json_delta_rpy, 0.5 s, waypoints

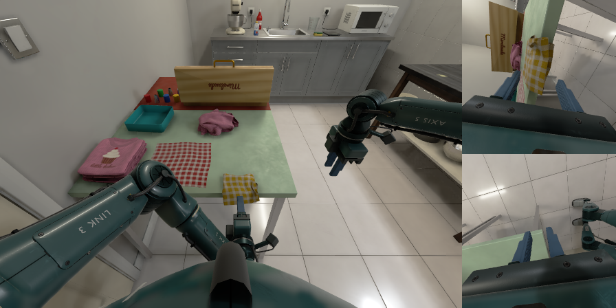R 485 -310 941, 0 0 -100, -100 1 0, 28. L 427 -30 802, 97 0 -24, -24 0 -97, 69. Base. Head 0 43. Camera 112 0 1348, 73 0 -68, 0 -100 0

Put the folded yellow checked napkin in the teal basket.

{"right": {"position": {"x": 0.0, "y": 0.0, "z": 0.2}}, "left": {"position": {"x": 42.8, "y": -0.4, "z": -0.4}, "rotation": {"roll": -0.1, "pitch": 0.1, "yaw": -0.1}}}
